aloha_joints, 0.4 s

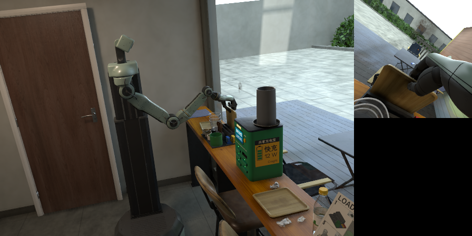R joints -92 40 89 -1 -75 3, 36 768 205, -3 30 -95, 1 95 30, 2, tips 20 45 148, 30 66 150, 8 66 150, -14 51 68. Torso joints 672. Base. Camera 2092 13 881, -94 15 -31, 19 98 -11
[-1.605, 0.707, 1.545, -0.014, -1.301, 0.050, 0.01, 0.020, 0.045, 0.148, 0.030, 0.066, 0.150, 0.008, 0.066, 0.150, -0.014, 0.051, 0.068, 0.672, 0.000, 0.000, 0.000]

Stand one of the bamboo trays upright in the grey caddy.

[-1.605, 0.692, 1.539, -0.015, -1.280, 0.051, 0.00, 0.023, 0.068, 0.139, 0.028, 0.053, 0.145, 0.007, 0.055, 0.144, -0.013, 0.051, 0.068, 0.672, 0.000, 0.000, 0.000]
